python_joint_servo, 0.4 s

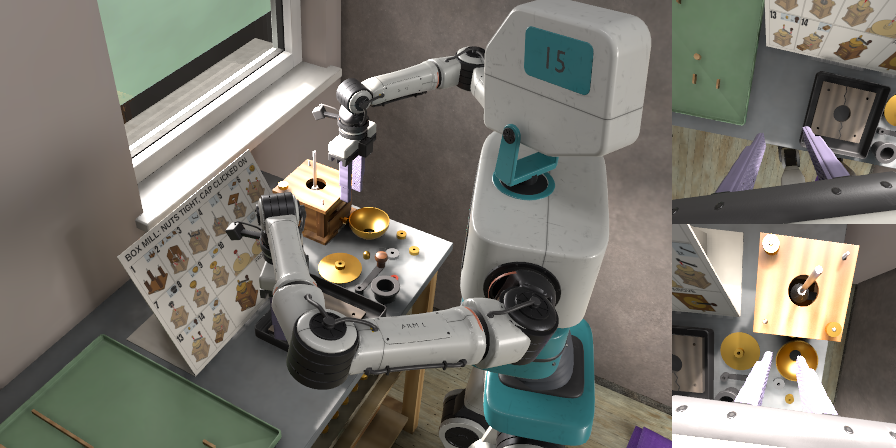R joints 92 66 -91 109 -90 91 63, 431 -328 150, 1 -1 -100, -34 -94 1, 38. L joints 104 35 -98 102 -78 88 68, 450 139 197, 0 0 -100, 5 -100 0, 61. Torso joints 376. Base. Camera 140 1009 1215, 18 -74 -65, -97 -24 0
right.servo_j([1.604, 1.145, -1.584, 1.895, -1.564, 1.583, 1.099])
right.gripper.move(0.038)
left.servo_j([1.818, 0.616, -1.711, 1.773, -1.369, 1.533, 1.192])
left.gripper.move(0.061)
torso.move(0.376)
base.move(0.000, 0.000, 0.000)

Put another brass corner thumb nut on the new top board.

right.servo_j([1.482, 1.348, -1.625, 2.230, -1.674, 1.466, 0.585])
left.servo_j([1.819, 0.616, -1.712, 1.774, -1.370, 1.533, 1.194])
